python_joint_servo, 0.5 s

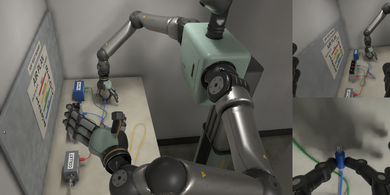R joints 83 55 -123 83 -48 5 -58, 505 -401 923, 1 10 -99, -100 4 -1, 8, tips 0 -15 144, 23 78 145, 0 11 146, -23 78 145. L joints 27 79 2 93 -59 62 130, 510 359 1484, 28 -96 -10, -91 -23 -34, 126, tips 0 76 145, 23 -74 147, 0 -74 147, -23 -74 147. Torso joints 938. Base. Camera 472 839 1939, -15 -76 -63, -99 15 5
right.servo_j([1.451, 0.959, -2.147, 1.447, -0.831, 0.091, -1.019])
right.gripper.move(0.008)
right.move_thumb(0.000, -0.015, 0.144)
right.move_index(0.023, 0.078, 0.145)
right.move_middle(0.000, 0.011, 0.146)
right.move_ring(-0.023, 0.078, 0.145)
left.servo_j([0.479, 1.383, 0.036, 1.624, -1.035, 1.090, 2.274])
left.gripper.move(0.126)
left.move_thumb(0.000, 0.076, 0.145)
left.move_index(0.023, -0.074, 0.147)
left.move_middle(0.000, -0.074, 0.147)
left.move_ring(-0.023, -0.074, 0.147)
torso.move(0.938)
base.move(0.000, 0.000, 0.000)

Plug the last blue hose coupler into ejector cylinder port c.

right.servo_j([1.450, 0.966, -2.150, 1.431, -0.830, 0.102, -1.037])
right.gripper.move(0.000)
right.move_thumb(0.000, -0.001, 0.138)
right.move_index(0.023, 0.077, 0.145)
right.move_middle(0.000, -0.011, 0.135)
right.move_ring(-0.023, 0.077, 0.145)
